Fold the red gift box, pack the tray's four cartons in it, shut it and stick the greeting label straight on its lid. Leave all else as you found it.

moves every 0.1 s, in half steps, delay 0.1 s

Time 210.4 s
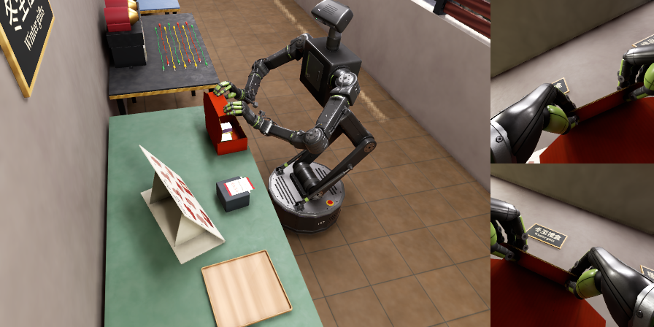C543 R478743627422505438495400498000t515536624i520549625m504551624r487550622l473550609e535760731 L488744597400505503505600502000t515462624i520448625m505448625r487448622l472450609e585743543

R501528498t501500500i500501500r500499500l500501500 L499524502t500499500i500499500m500501500r500501500l499500500
R499532497t500499500i500503501m500502500r500501500l500503500 L497526501t500501500i500497500m500498500r500499500l499498500
R499532497t500497500i500505501m500504500r500503500l500505500 L496528500t501502499i500495500m500496500r500497500l500496500
R497536498t500500499i500501500m500500499r501498499l500501500 L496532500t501498499i500498500m500499499r501501499l500499500
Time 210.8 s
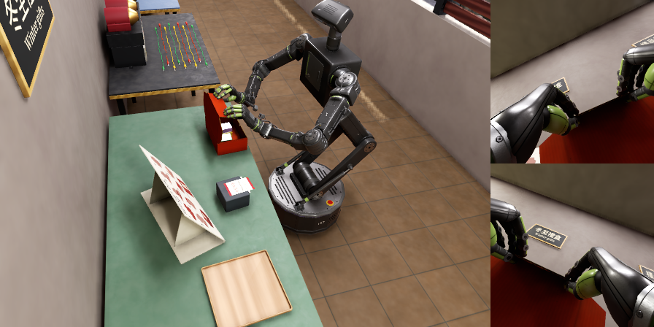C543 R478747627421504438496400499005t515534625i521552626m504554625r486555624l473552609e536761730 L488748597400505503505600502005t514466625i520447625m505445626r487444623l471449610e585745544

R493536496t501499499i500504500m500500499r501498498l500502500 L494532499t501500499i500497500m500499499r501501499l501498500
R491538495t501491499i500516498m500509499r500512498l500515500 L491534500t501510500i500487501m500489499r501487499l501481500
R490540494t501488500i500520498m500511499r501510497l500515500 L489536499t501511499i500487500m500490497r501490497l501482500
R490530497i500519496m500511498r501508497l500510500 L490526497i500490500m500489498r501492497e492504507
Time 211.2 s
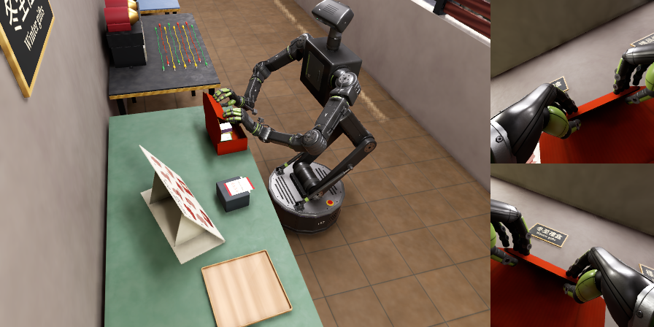C543 R477754626421504438496400499028t515524624i520566626m504568626r486569623l473565609e537763728 L487755597400505503505600502026t515475624i520435625m504432625r488430623l471433610e584749546

R494514499501500498500t500500501i500506499m500506499r502505496l500507500 L497510498t500502500m500494499r500496497l501495499
Rt500504500i500498501r502501497 L500500500500500500500t500498500r500500498
Rm500499500r501498498 L503498499m500502500r500502499
Ri501497501m500497500 Lt500499500m500504501
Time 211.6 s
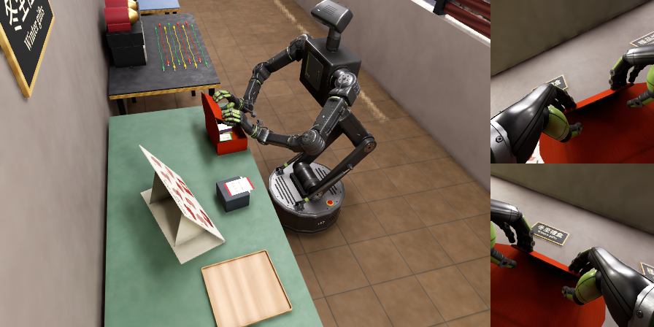C543 R476756626422505438495400498035t515523624i520571625m504575625r488574620l473571609e537764728 L486757597400505503505600502033t515477624i520431625m504426624r488426620l472428609e583749547

Rm500496500r500497499 Lm500504501r500503500
R503490502500500496500m500495500r500496500 L503490502500500496500m499505500r500503501
R509470505503500490500m500494499r500497501 L511470504503500490500r500503501
R510454506503500486500r499498502 L513452505505500487500m500505499
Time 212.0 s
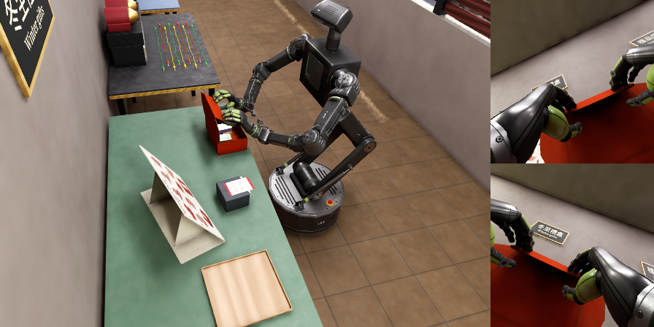C543 R477754626422508438492400497031t516524624i521569626m504571625r488571620l473572609e537763729 L487754597400509503509600503031t515476624i520431625m504430626r488429621l472428609e584747545

R507448504504502484500m500496500r499498501 L508448502504500484500
R518454513504504484500r499499501 L522452501506498485500
R544464532503508483500 L555464501510492487500m500501500e527484476
R548476541498512478500m500501500 L564474497513484485500e523492483
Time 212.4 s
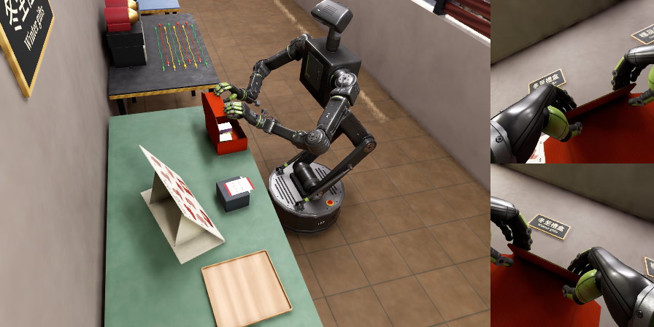C543 R482745630422519441480402495030t515524624i521569626m504568625r487570621l473572609e538762735 L492746597402519501519598508029t515476624i520431625m504432625r488430621l472428609e589743540

R526482535499516474500 L543482492516480479500m500499500
R501490526499518469500 L517490487518478476500
R490492522501518466500e489494491 L503492483518478476500m500498500
R489494519503518467500e482488487 L501492482516478475500
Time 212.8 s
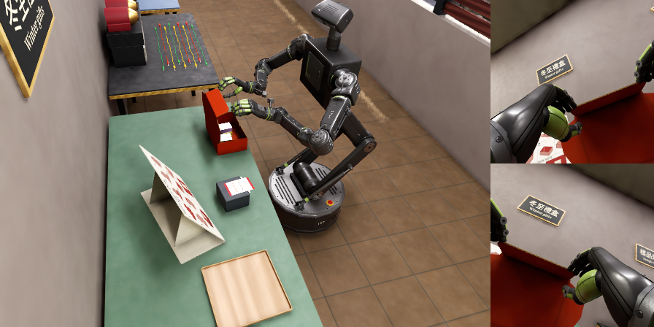C543 R484743637421536450458409499030t515524624i521569626m504569625r487570621l473572609e539762736 L498744594407536490533591525030t515476624i520431625m504431625r488430621l472428609e589742539

R488492521503518467500 L503490483517480473500
R488490521504518465500 L503490483517480473500
R490490522504516465500 L501490482516480472500
R488492521505514466500 L501490482514480471500e472482509
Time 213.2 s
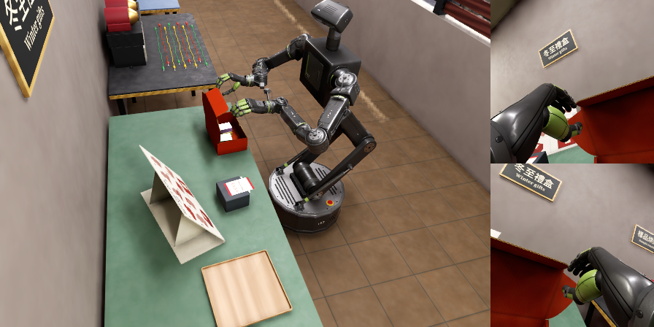C543 R481742641427556461438422503030t515524624i521569626m504569625r487570621l473572609e535760732 L499743590419556483545579542030t515476624i520431625m504431625r488430621l472428609e585741541

R486492524506514464500e471474482 L500490479515480469500
R484490525506512464500 L501490478513482468500
R484490525506510464500 L500492475513482468500
R483490527507508463500 L501492473513484468500
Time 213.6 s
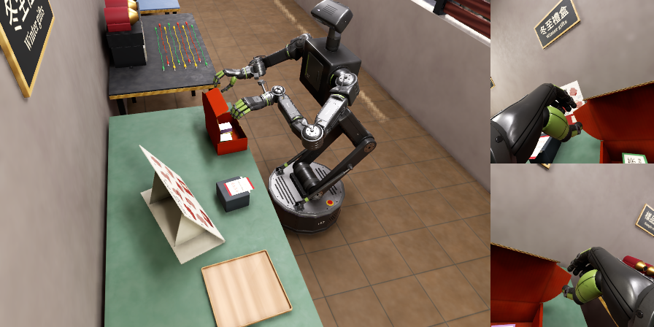C543 R478742647442575470420441506030t515524624i521569626m504569625r487570621l473572609e530754729 L499743585437575480555562556030t515476624i520431625m504430625r488430621l472428609e580737543

R481490530507504463500 L500490472513486468500
R476492530507500463500 L499490469512488466500
R471496523505494464500 L501490466512492466500
R467500514499488465500e486472504 L497492464516498468500
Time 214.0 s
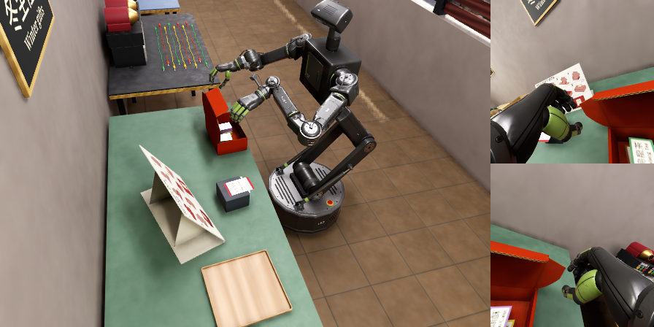C543 R474741652461589474408461504030t515524624i521569626m504569625r487569621l473572609e526750728 L500742579456588483562544566030t515476624i520431625m504430625r488430621l472428609e577734544

R462504506494484467500e490476506 L491494463519502467500
R461506501488480473500 L482498467520510472500
R462508499484478475500 L473504471522518481500
R465506501480478479500 L471506474525524489500
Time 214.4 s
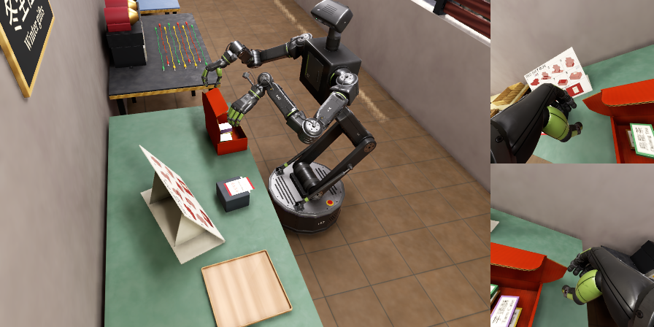C543 R465743653489593465401485491030t515524624i521569626m504569625r487570621l473572609e524745729 L496742572478598500573517566030t515476624i520431625m504430625r488430621l472428609e578730542

R468506500476476482500 L472504477526526494500
R469508501473478483500 L476504477528524500500
R469508501472480484500 L479506481529524505500e528510483
R472508500471482486500 L479506481529524510500
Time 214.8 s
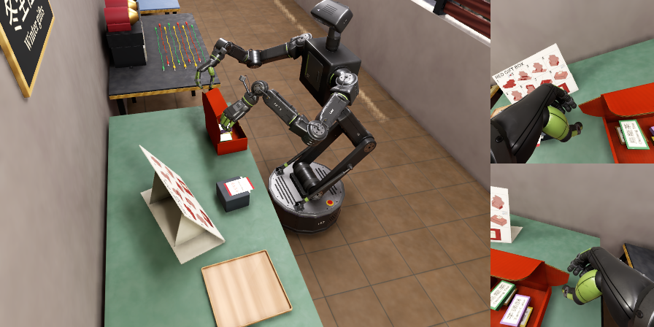C543 R458744652509585448403496477030t515524624i521569626m504569625r487570621l473572609e524745729 L491744568482595524585503553030t515476624i520431625m504430625r488430621l472428609e583731539

R472510500468484487500 L481504480530522512500
R479506500474488490500 L483506481532520513500
R491502500 L482506483532518513500
L484506484531516515500
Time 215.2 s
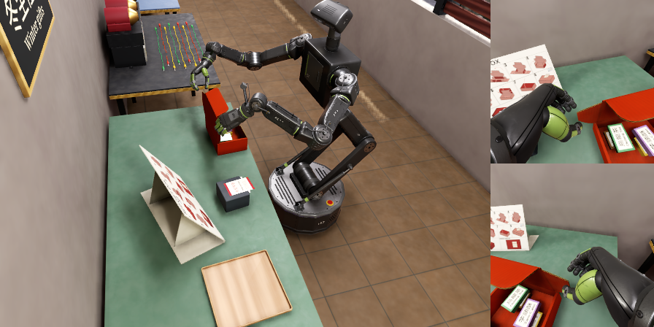C543 R453746652520574436405498469030t515524624i521569626m504569625r487570621l473572609e524747727 L486745565480586548592500539030t515476624i520431625m504430625r488430621l472428609e587735537

L484504484531516515500
R503498502 L488504489525512512500
hold
L500500500
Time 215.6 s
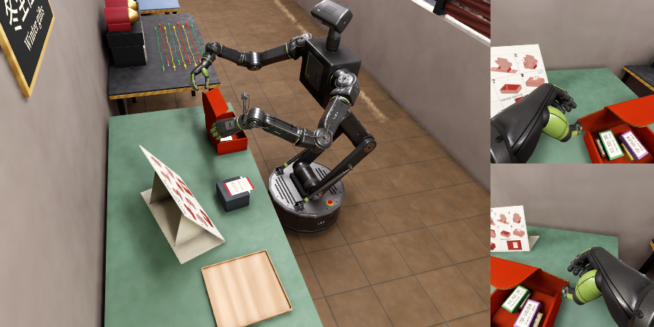C543 R454746652519574436405498469030t515524624i521569626m504569625r487570621l473572609e524747727 L483746563478574563595502531030t515476624i520431625m504430625r488430621l472428609e588739538

hold
hold
hold
R504516484 L499512513
R509536468500502500500t500504500i500494500m500495500r500495500l500495500 L497524526
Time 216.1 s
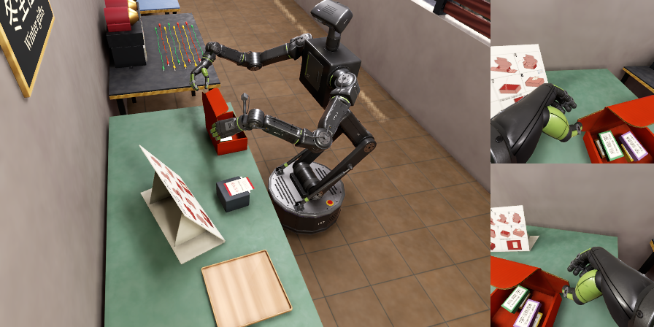C543 R454746652519574436405498469030t515524624i521569626m504569625r487570621l473572609e524747727 L483746563478574563595502531030t515476624i520431625m504430625r488430621l472428609e588739539

R511546460 L495530529500498500500
R509540464t499504500i500493499m500495500r500495500l500495500 L493528528t500496500i501505500m500505500r500504501l500505500
R507524479499502502500t499504500i500493499m500495500r500495500l500495500 L495530529
Rt500504500i500495500m500495500r500495500l500495500 L495528529500498500500i500505500m500505500r500504500l500505500
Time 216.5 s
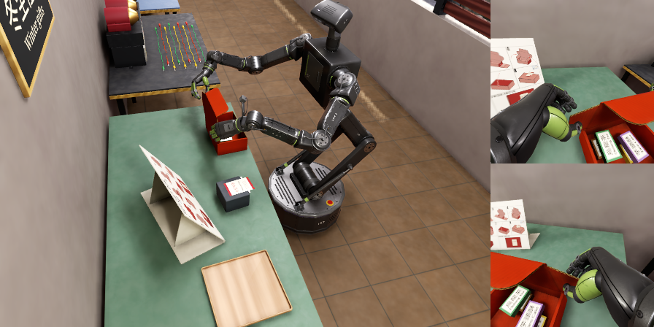C543 R455755644519574436405498470019t515529624i521562625m504564625r487564622l472566609e526751723 L481753569477574563595502532026t515474624i521433625m504433625r488432622l472431609e587743540

Rt500504500i500496500m500495500r500495500l500494500 L499516518t500497500i500505500m500505500r500506500l500505500
Rt500504500i500496500m500495500r500495500l500494500 Lt500497500i500505500m500505500l500505500
Rt500504500i500495500m500495500r500495500l500494500 L502498501t500497500i500505500m500505500r500505500l500505500
Rt500504500i500496500m500495500r500495500l500494500 Lt500497500i500505500m500505500r500506500l500505500
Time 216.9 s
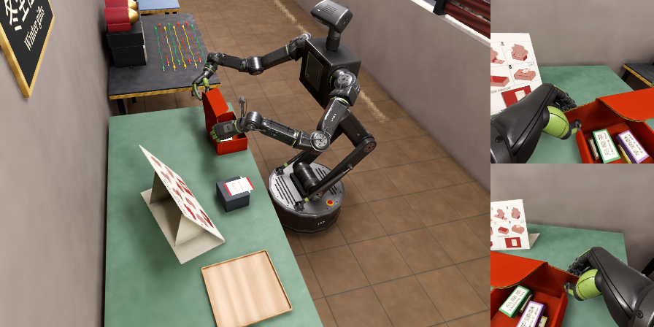C543 R455755644518574435404497471008t515534624i521556625m504557625r487557622l472558609e527752723 L481757572477574563594502533016t516471624i521440625m504440625r488439622l472437609e587745542

Rt500504500i500495500m500495500r500495500 Lt499497500i500505500m500505500r500506500l500505500
Rt500505500m500496500r500496500 Lt499496500i500505500m500505500r500506500l500505500
Rt500502499i499499499m500500499r500495500l501496500 Lt500496500i500506500m500505500r500506500l500505500
R502498501500502500500t501507498i499498499m500500499r501498499 Lt500496501m500505500l501504500
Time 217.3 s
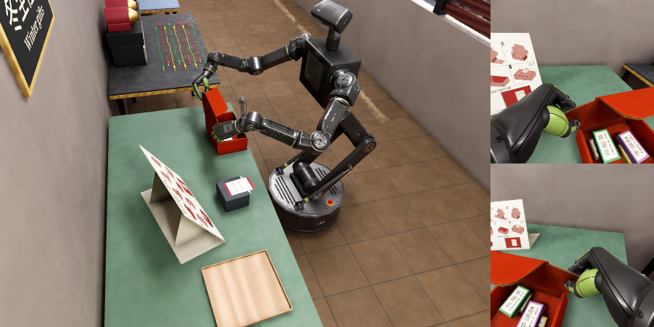C543 R455755644518574435404497470001t515536625i521552626m504552625r487552622l472553610e527752723 L481757572477574563594502533004t515466624i521446626m504446626r488447622l472444609e587745542

R506500501501516498500t501511496i499496498m500499499r501497499 Lt500496500i500501499
R511500504501530498500t501512496m500498499 L502498501500498500500t500495500
R514500503500536500500t501512496i500495498m500497499r500497499l500499500 L507498504500486500500t500496499i499504499m500501499r500504499l500505500
R513500501500536500500 L512500507502472501500t501493497i499507498m500503498
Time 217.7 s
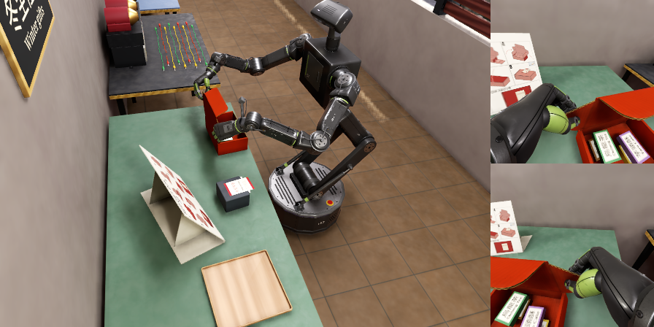C543 R456755644509574433401498484000t515538624i521551625m504552625r487552623l473550610e528754724 L481757572476574562594502535001t515463625i521447625m504448626r488449622l473447609e587745542

R513500501500538500500r501496498 L516500509502464501500t501489496i499508498m500504498r500503499
R514500499500538500500 L513500510500462500500t501488496
R514500499500538500500i499497499 L512500511501464498500
R515502497500536500500 L512500511503464499500r501503498
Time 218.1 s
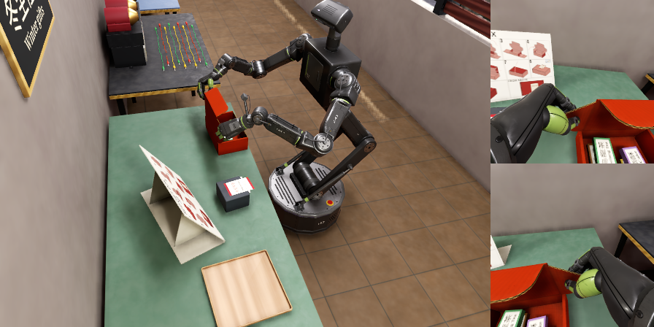C543 R459755644488574433401498515000t515537624i521551625m504552625r487554623l473549610e532760723 L483757573458574552580502560000t514463624i521450625m504449625r487449622l472451609e591749541

R516502495498536499500 L511502513503464499500t502488496r501504498e495516513
R518502496496538500500 L510502515500462500500
R517502494497538501500 L510502515502462501500
R517502494497536501500 L511502518503464502500
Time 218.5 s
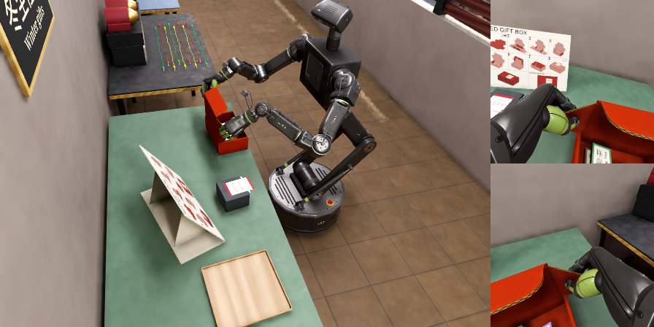C543 R461755644470572437409498541000t515537624i520551625m504552625r487554623l473549610e534764717 L485756574444573540560503580000t514463624i521450625m504449625r487449622l473451609e590752545

R518502492497536501500 L509502517503464502500
R518504492497536501500 L509504517503464502500
R519504490495536502500e505508455 L508504518503464502500
R521504487494536503500e506508453 L507504520503462502500e467512539
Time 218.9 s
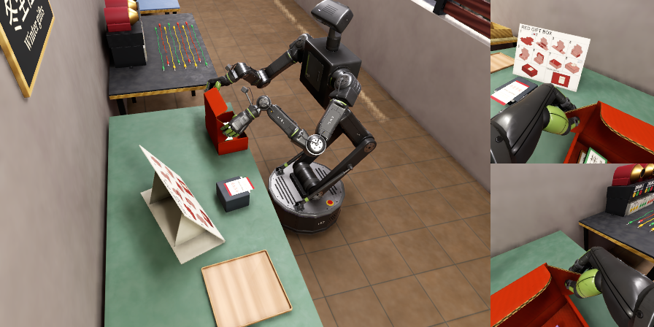C543 R464755643454570445422498563000t515538624i520551625m504552625r487553622l473549610e536767709 L486756576434571525537502593000t514464624i520450625m504449625r487449622l473451609e585757552

R524504482494536506500e511508449 L508504523503462502500
R526504478493534508500 L507504525503464504500
R529504473491524511500 L507504529502464508500
R531506469492514514500t501510497i500494498m500497499r500498499 L508504534503466511500
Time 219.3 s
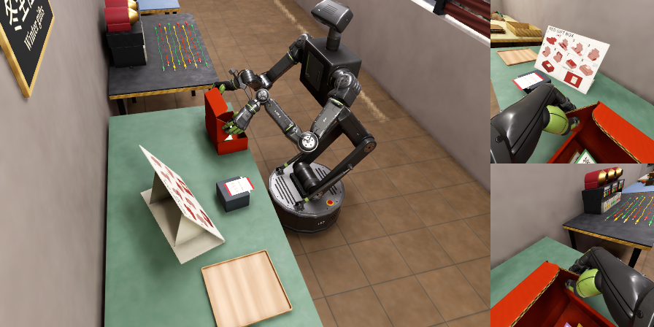C543 R467755640439564453438499579000t515539624i520553626m504552625r488551621l473549610e538768701 L488757579427568509514501599000t514464624i521450625m504449625r487449622l473451609e580758558

R535514483492506518500 L508504543502474513500
R538522498492500523500 L507504545498484515500r500501499
R540530506491498527500t498508497 L518512538495494520500i500508497
R539536508491498527500 L528520527493500524500e529526498
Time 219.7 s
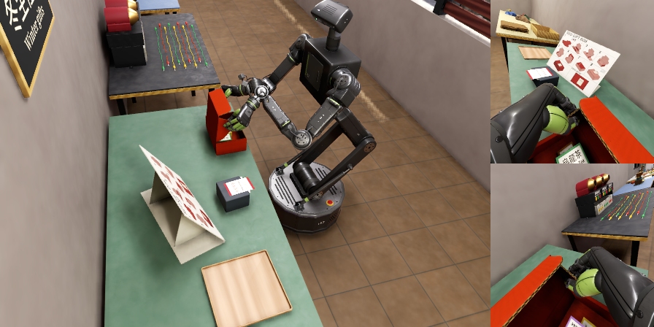C543 R475758639426548452443494582000t517540624i521556627m504551625r488549621l473549610e546775703 L490758586418558495496502600000t516462624i521447627m504449625r488452621l473451609e577764568

R536542506492496526500 L535528520491502525500e539528488
R531546506493494524500t496507497 L534532517490502526500t499490497i499511496m500502499
R528548507493494524500e534516546 L531536515491502527500e553536500
R524548507494494522500e528510541 L529538514491504527500e558540507
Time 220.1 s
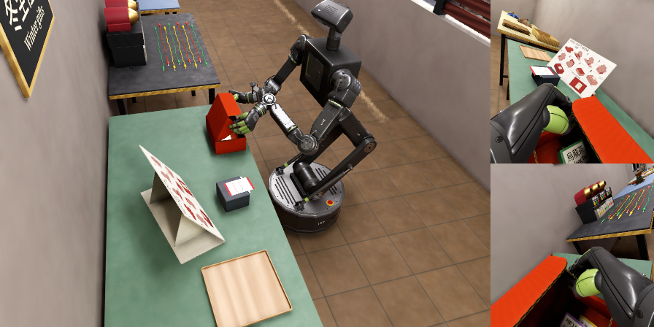C543 R481765641419530449444489582000t517539624i521556627m504552625r488549621l473549610e554780713 L497764589409540492494508599000t516463624i522446627m504450625r488452621l473451609e587771566

R514534503499496513500 L525540512491504525500
R505520498 L522540510490504522500
R500508496 L514528508493504512500
R500506496501498498500 L505512507498504503500
